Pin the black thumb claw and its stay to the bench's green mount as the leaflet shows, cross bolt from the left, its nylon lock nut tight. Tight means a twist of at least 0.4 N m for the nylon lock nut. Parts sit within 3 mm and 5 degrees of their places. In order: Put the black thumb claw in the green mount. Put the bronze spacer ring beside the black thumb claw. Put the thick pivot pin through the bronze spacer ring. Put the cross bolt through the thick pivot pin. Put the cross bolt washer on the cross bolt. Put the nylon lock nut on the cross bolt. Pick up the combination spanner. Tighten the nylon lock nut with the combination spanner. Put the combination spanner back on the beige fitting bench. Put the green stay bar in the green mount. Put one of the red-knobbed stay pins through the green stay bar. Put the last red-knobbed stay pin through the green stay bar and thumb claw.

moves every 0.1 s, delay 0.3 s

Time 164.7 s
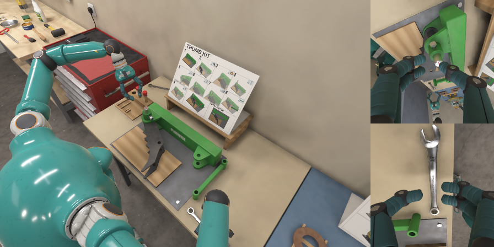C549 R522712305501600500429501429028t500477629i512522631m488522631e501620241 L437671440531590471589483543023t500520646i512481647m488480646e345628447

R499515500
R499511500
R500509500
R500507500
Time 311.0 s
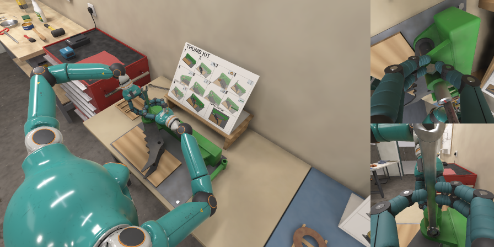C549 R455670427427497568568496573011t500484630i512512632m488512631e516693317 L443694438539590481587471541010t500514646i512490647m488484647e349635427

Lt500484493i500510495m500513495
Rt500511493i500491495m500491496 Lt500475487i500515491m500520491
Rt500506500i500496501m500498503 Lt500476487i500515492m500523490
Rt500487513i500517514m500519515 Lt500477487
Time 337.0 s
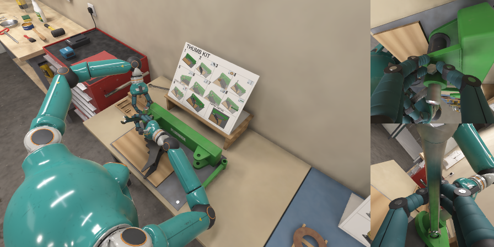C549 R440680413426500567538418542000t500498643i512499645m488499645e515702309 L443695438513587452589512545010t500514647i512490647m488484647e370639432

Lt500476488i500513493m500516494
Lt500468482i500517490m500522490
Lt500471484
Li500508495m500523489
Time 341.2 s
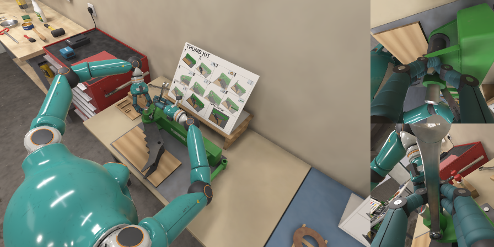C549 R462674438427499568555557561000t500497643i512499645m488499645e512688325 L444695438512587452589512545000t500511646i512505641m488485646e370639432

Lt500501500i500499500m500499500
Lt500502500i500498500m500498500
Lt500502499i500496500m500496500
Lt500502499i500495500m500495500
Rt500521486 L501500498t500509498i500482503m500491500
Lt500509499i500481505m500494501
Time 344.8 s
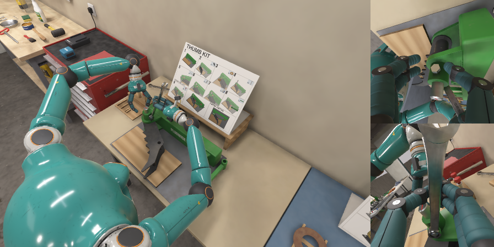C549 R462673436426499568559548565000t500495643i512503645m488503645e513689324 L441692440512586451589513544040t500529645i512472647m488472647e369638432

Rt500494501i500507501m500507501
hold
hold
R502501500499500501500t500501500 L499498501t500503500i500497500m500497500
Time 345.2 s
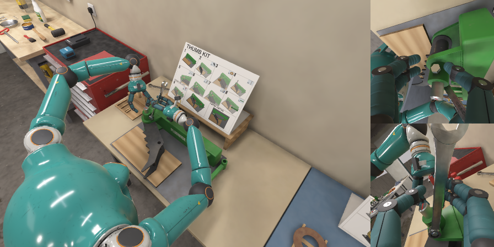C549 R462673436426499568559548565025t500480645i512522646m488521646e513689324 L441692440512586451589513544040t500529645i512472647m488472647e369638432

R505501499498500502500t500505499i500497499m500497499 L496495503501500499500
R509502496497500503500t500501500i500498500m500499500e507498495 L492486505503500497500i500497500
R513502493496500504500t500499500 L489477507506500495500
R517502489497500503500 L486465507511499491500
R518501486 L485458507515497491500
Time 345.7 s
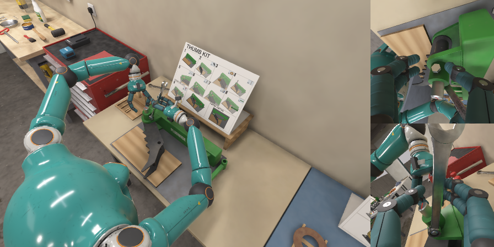C549 R463673436426499568558550564022t500481645i512520646m488520646e515688323 L439691441512587452589511544044t500531645i512470647m488470647e366637432

R515499486501501495500 L487462513516492499500
R512498487503503489500 L490473519516487508500
R506496491506504480500 L494483524515483515500
R501494493508504472500 L496489527514480519500e524486502
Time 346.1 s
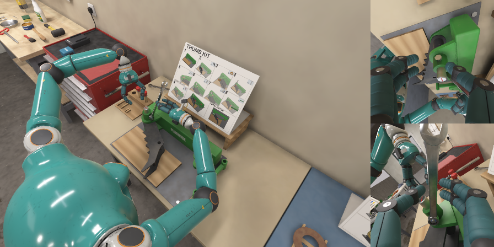C549 R470674431427500568557554562024t500479645i512520647m488520646e520689317 L434675445523592469588494547045t500532645i512469647m488469647e354629428

R498492494508503469500 L497494522511483516500
R498492495508502468500 L498496514508488510500
R497491495507500466500 L499498507504494505500
R497492495506498466500e509449502
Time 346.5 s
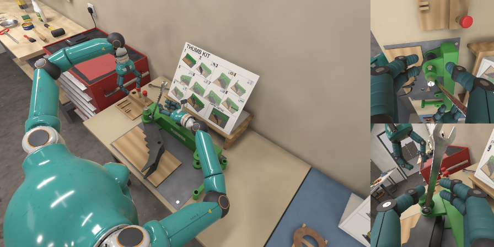C549 R472672427434517573574525562024t500479645i512520647m488520646e529677313 L431669456506600494574500568046t500532645i512469647m488469647e362623428

R497492495505497466500
R497493495503496466500
R497493495502494467500 L500501500
R497492496501492467500
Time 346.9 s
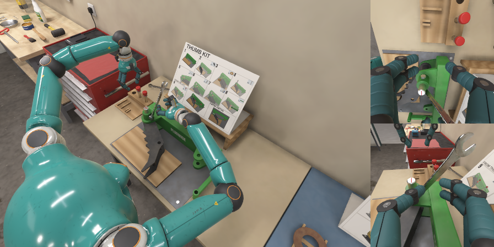C549 R471669425447539576575479563024t500479645i512520647m488520646e533655314 L430668459499600499568501573046t500532645i512469647m488469647e364623428

R496493496499491467500
R494494497498490467500
R493496500497489468500
R492499504495488469500
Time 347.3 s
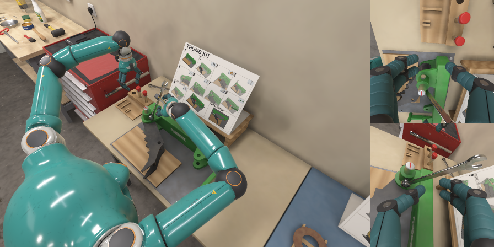C549 R471667423465558573548444567024t500479645i512520647m488520646e530640318 L430668459499600499568501573046t500532645i512469647m488469647e364623428

R490501506494486469500e470470523
R489502507493486470500
R489502508491485471500
R489503508489485472500
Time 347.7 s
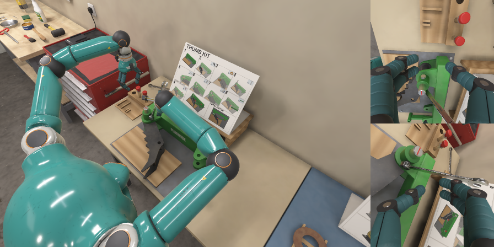C549 R468666423486574566504434575024t500479645i512520647m488520646e520626327 L430668459499600499568501573046t500532645i512469647m488469647e364623428

R489502508488484473500
R489503508487483474500
R489503508485483476500
R490503507485484477500
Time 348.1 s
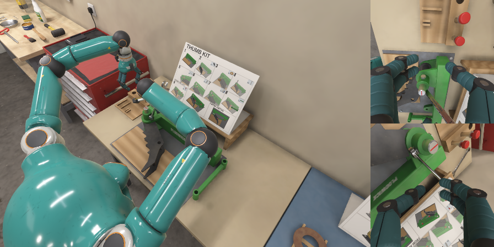C549 R464667426507584553460453579024t500479645i512520647m488520646e503619337 L430668459499600499568501573046t500532645i512469647m488469647e364622428

R492502506488487483500
R494501504491491489500
R498501502495496494500
hold
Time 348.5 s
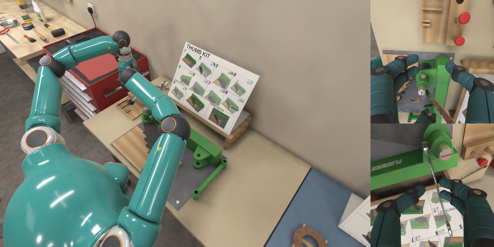C549 R459669429527588539431490571024t500479645i512520647m488520646e485618345 L430668459499600499568501573046t500532645i512469647m488469647e364622428

R500500500
hold
Rt500501500i500498500m500498500
R501503501t500503499i500497499
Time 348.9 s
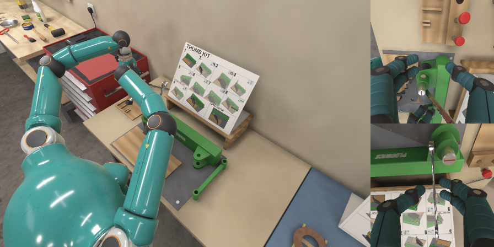C549 R459669430531588535426500568024t500479645i512520647m488520646e481619347 L430668459499600499568501573046t500532645i512469647m488469647e364622428

R502507503501499499500t500501500i500499500
R502513505t500504499i500496499m500497499e499503502
R503516506501499499500t500498500i500501500m500501500
R503515506t500503499i500497499m500497499
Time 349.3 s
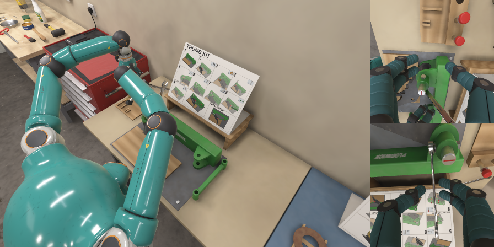C549 R459670430532588535426499568020t500481645i512518646m488519646e481619347 L430668459500600499568501573046t500532645i512469647m488469647e364622428

R503512505501500499500t500499501i500501501m500500501
R503508503
R502504502
R501502501i500501500
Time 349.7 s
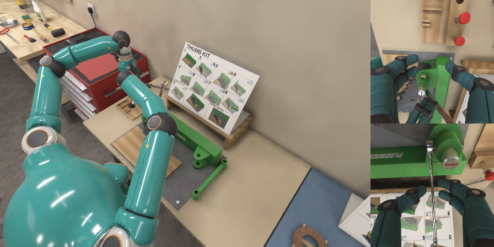C549 R460677433532587537426500567018t500482644i512516646m488517646e480622348 L430668459500600499568501573046t500532645i512469647m488469647e364623428

hold
hold
hold
Rt500505500i500495500m500495500
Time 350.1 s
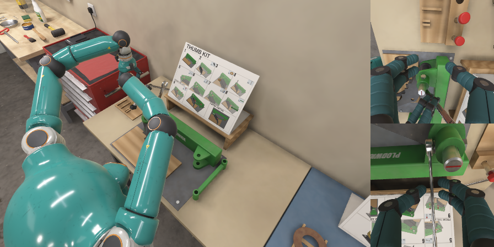C549 R461678433533587537426500567020t500481645i512518647m488518647e481623348 L430668459499600499568501573046t500532645i512469647m488469647e364623428

hold
Rt500505500i500495500m500494500
Rt500505500i500494500m500494500
Rt500505500i500495500m500494500
Rt500505500i500494500m500494500
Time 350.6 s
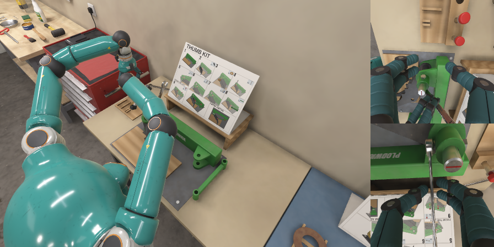C549 R461678433533587537426500567011t500486645i512514647m488513647e481623348 L430668459499600499568501573046t500532645i512469647m488469647e364623428

Rt500501500i500494500m500494500
Rt500505498i500496498m500495498
Rt500515492i500489494m500488493
Rt500525486i500483491m500482490
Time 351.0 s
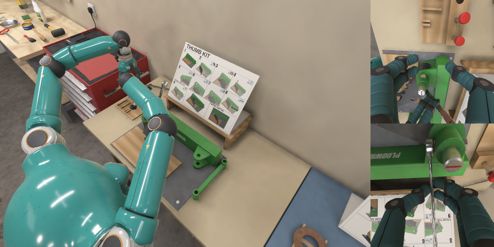C549 R461678433533587537426500567002t500489646i512508648m488508648e481623348 L430668459499600499568501573046t500532645i512469647m488469647e364623428

Rt500527484i500481490m500480489
hold
Rt500525485
Rm500479489
hold
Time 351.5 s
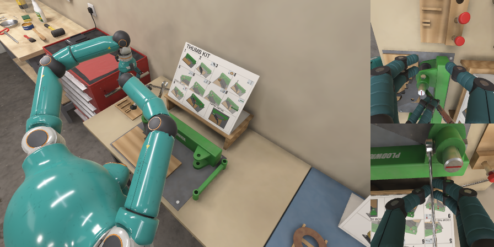C549 R461678433533587537426500567000t500491645i512507646m488507646e481623348 L430668459499600499568501573046t500532645i512469647m488469647e364623428

R500500500500500499500
R500500500500499498500
R500499499499498499500
R501500499498499500500
R502500499498499500500
R501500498500499499500
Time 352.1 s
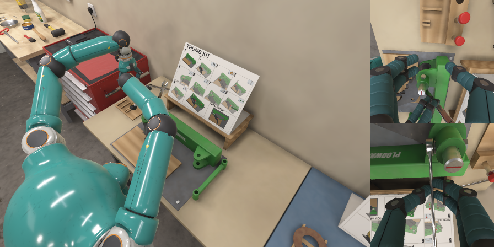C549 R461679433534586537425501566000t500491645i512507646m488507646e480623348 L430668459500600499568501573046t500532645i512469647m488469647e364623428

R501500498
R502500498
R503500498499500500500
hold
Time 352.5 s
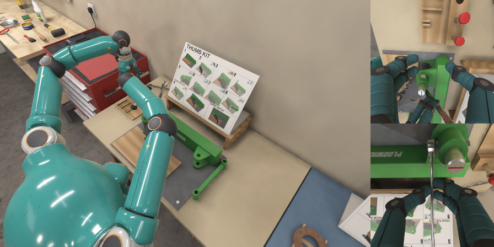C549 R461678433534587537424502565000t500491645i512508646m488507646e481623348 L430668459500600499568501573046t500532645i512469647m488469647e364623428

R503500498
R503500497
R504500497i500479489m500481490
R504500498500501500500
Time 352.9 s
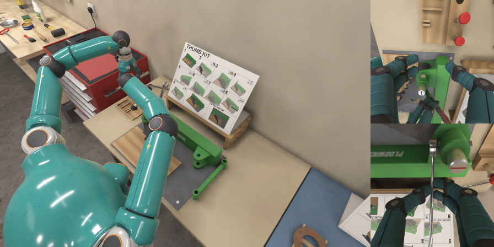C549 R462678432533587536424502565000t500491645i512508646m488507646e482623348 L430668459500600499568501573046t500532645i512469647m488469647e364623428

R505500497
R506500496500501500500
hold
R506501497
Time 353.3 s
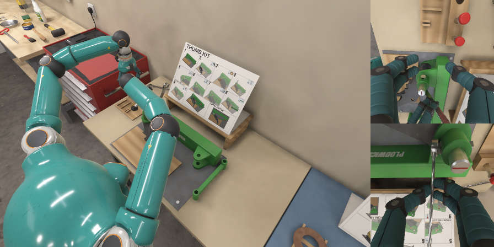C549 R462678432533587537424501565000t500492645i512509647m488507646e483622347 L430668459500600499568501573046t500532645i512469647m488469647e364623428

hold
R506500497
Rt500523486i500476488m500479489
hold
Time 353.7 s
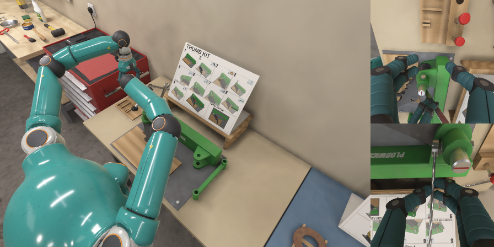C549 R462678431533587537424501565000t500492644i512510647m488508646e484622347 L430668459500600499568501573046t500532645i512469647m488469647e364623428

hold
R505500498
R504500499
R503500500499500498500
R502500500
R501500501499499498500
R500500502498499498500
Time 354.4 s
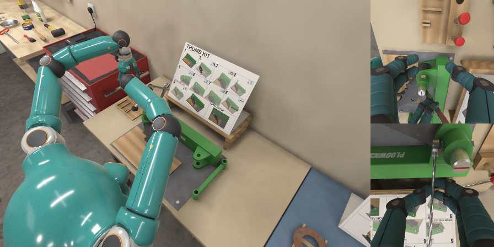C549 R462678431533587537424501565000t500492644i512510647m488508646e484622347 L430668459500600499568501573046t500532645i512469647m488469647e364623428

R499500503498499498500
R498500503498498498500
R498500502498498497500
R498499501498497496500
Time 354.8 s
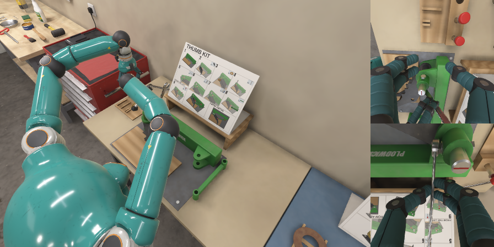C549 R462678432534587536424504565000t500492645i512509646m488507646e481623348 L430668459499600499568501573046t500532645i512469647m488469647e364623428

R499499500498498498500
R501500500498499500500
R501500499500500500500
R501500498502500499500
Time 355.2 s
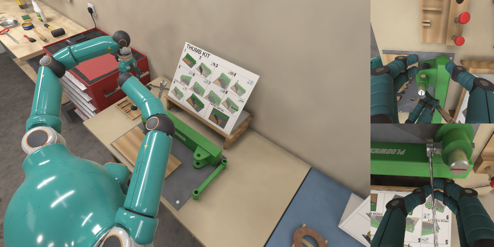C549 R461678433537586534422509562000t500492645i512508646m488508647e478624349 L430668459499600499568501573046t500532645i512469647m488469647e364623428

R501499498
R501499499500501501500
R501500500
hold
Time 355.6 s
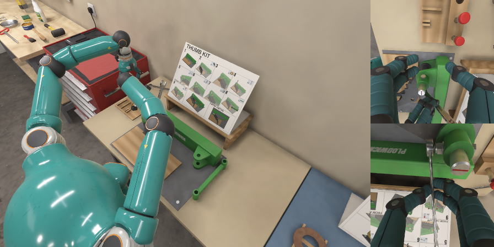C549 R462679432537586535422509561000t500492645i512508646m488508647e479623349 L430668459500600499568501573046t500532645i512469647m488469647e364623428

hold
hold
R502498498
R506497494
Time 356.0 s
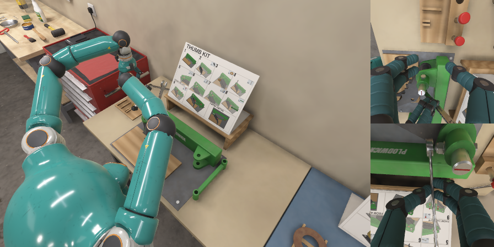C549 R462679432536587534422508562000t500492645i512508646m488508647e480623349 L430668459499600499568501573046t500532645i512469647m488469647e364623428

R512495487501501501500
R517494480502502502500e529485485
R522491471504504504500e539481478
R525490464506507507500e547482471
R528492457507509509500
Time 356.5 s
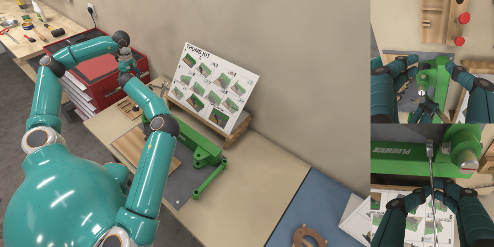C549 R466677428536587535423507563000t500492645i512508646m488508647e488620345 L430668459500600499568501573046t500532645i512469647m488469647e364623428

R530490453507510509500
R531489451507511509500
R531490451507511510500e544493448
R531493451507510511500e541497444
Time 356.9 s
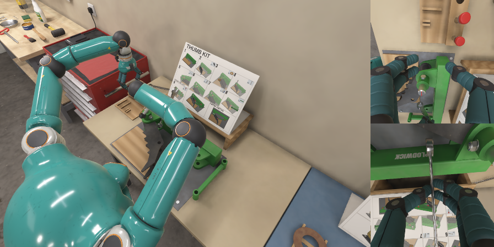C549 R477673412531586540430493571000t500492645i512508646m488508647e510613330 L430668459500600499568501573046t500532645i512469647m488469647e364623428

R530496452507510511500e537502442
R531503452506511511500e533508440
R531505453507511511500e527511436
R531510452507511512500e522514431
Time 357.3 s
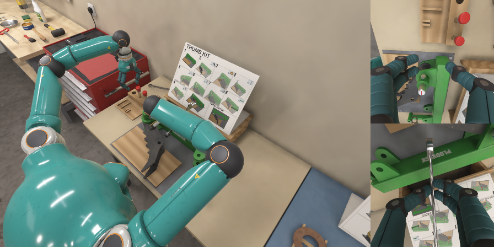C549 R491670390524586546444474578000t500492645i512508646m488508647e529612305 L430668459500600499568501573046t500532645i512469647m488469647e364623428

R531513452506511512500
R531513452505511512500
R531512453506510513500
R530513453506510513500
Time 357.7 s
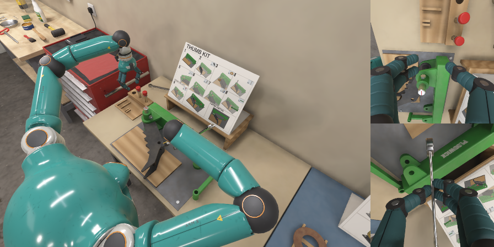C549 R504673369517584551463457583000t500492645i512508646m488508647e539618275 L430668459500600499568501573046t500532645i512469647m488469647e364623428

R529513452505510513500
R525516454504510513500
R520519456504511513500
R512524460504511514500
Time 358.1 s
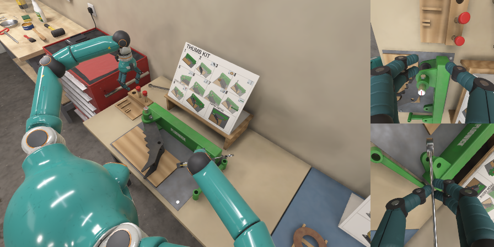C549 R518679349509582557486445582000t500492645i512508646m488508647e534624241 L430668459500600499568501573046t500532645i512469647m488469647e364623428

R505527463504510514500
R502530464504510514500
R500530465504510514500e474501475
R499530468503509514500
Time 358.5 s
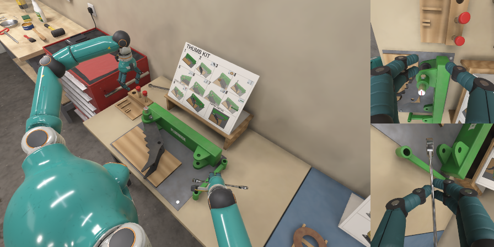C549 R525688330501579561512439579000t500492645i512508646m488508647e521625220 L430668459500600499568501573046t500532645i512469647m488469647e364623428

R499529472502508512500
R498528478501506508500
R497525484500503505500
R496523490500501503500
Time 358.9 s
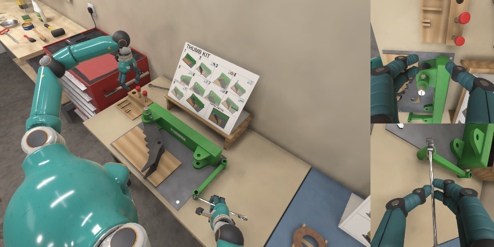C549 R525701316494575566535440572000t500492645i512508646m488508647e512625212 L430668459500600499568501573046t500532645i512469647m488469647e364623428

R496522494
R497517496
R498511497
hold
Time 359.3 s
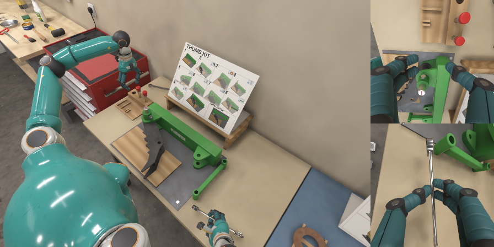C549 R523712310491574567543442569000t500492645i512508646m488508647e513626213 L430668459500600499568501573046t500532645i512469647m488469647e364623428

R500501500
hold
hold
R499501500500501499500t500523487
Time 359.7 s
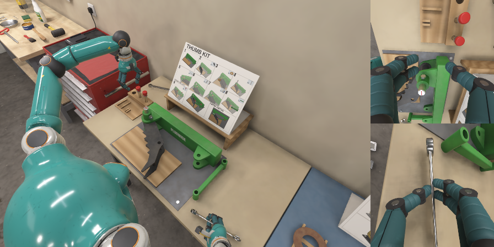C549 R523716309491574567543442569000t500492645i512508646m488508647e514626214 L430668459499600499568501573046t500532645i512469647m488469647e364623428

R498502500
R497505499500502499500
R497506500501504498500
R496506500501503498500
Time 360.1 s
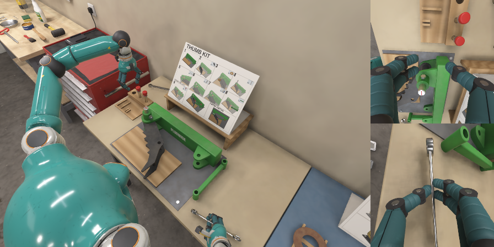C549 R522717309492574567543442569000t500492645i512508646m488508647e515626214 L430668459499600499568501573046t500532645i512469647m488469647e364623428

R496504500501502499500
R498503500
hold
hold
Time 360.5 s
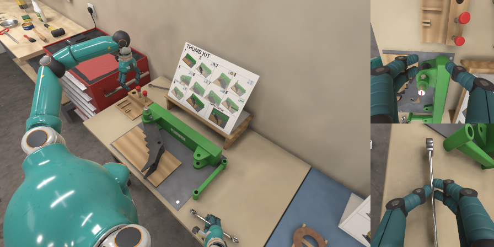C549 R521719309496573568544440567000t500492645i512508646m488508647e516625216 L430668459499600499568501573046t500532645i512469647m488469647e364623428

hold
Rt500512494i500489495m500488495
Rt500499500i500499500m500499500
Rt500499500i500501500m500501500
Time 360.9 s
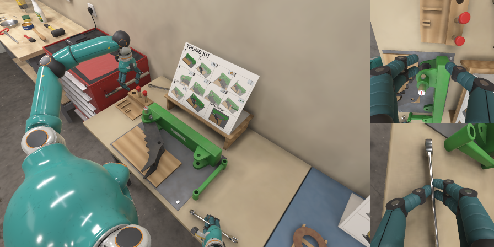C549 R521720310497573569545440566000t500492645i512508646m488508647e516625216 L430668459499600499568501573046t500532645i512469647m488469647e364623428

Rt500498500i500503500m500503500
Rt500497500i500504500m500503500
Rt500494500i500506500m500506500
Rt500493500m500505499
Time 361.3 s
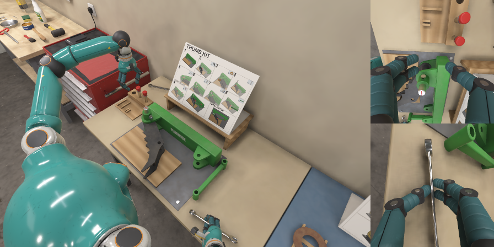C549 R521720309497573569545440566003t500490645i512510647m488510647e516625216 L430668459499600499568501573046t500532645i512469647m488469647e364623428

Rt500492501m500503499
Rt500492502m500501500
Rt500492502
Rt500491503
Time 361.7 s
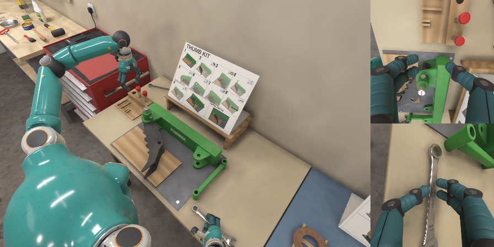C549 R521720310497573569545440566011t500487643i512515647m488515646e517625216 L430668459499600499568501573046t500532645i512469647m488469647e364623428

R500500499t500491503
Rt500490504
hold
R499501497t500490503
R499501495t500490503
